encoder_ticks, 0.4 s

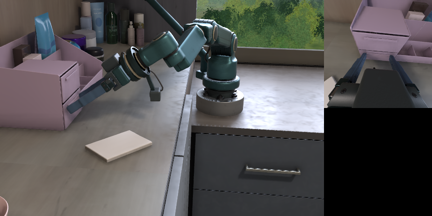R joints -30 65 39 -57 69 93, 507 52 48, 57 -58 -58, -71 -70 0, 70. Camera 889 829 369, -58 -73 -37, -79 62 1
1712,2793,2491,1394,2838,3112,70

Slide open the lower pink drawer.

1700,2753,2579,1379,2818,3158,66
